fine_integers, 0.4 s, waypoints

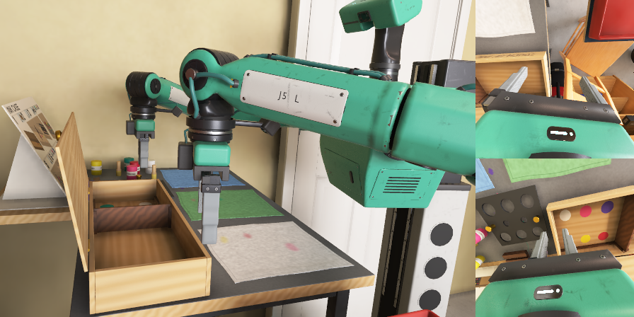R 671 -105 123, 0 0 -100, -21 98 0, 31. L 526 399 150, 0 0 -100, 0 100 0, 110. Base. Camera 565 925 351, -15 -97 -20, -99 14 6
67150,-10485,12288,3376,-31205,45,3099,52617,39917,15038,8,-31398,35,11000,0,0,0

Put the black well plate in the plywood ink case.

67174,-15856,10242,3364,-31174,78,3099,52601,39904,15020,10,-31405,14,11000,-5,-2,0
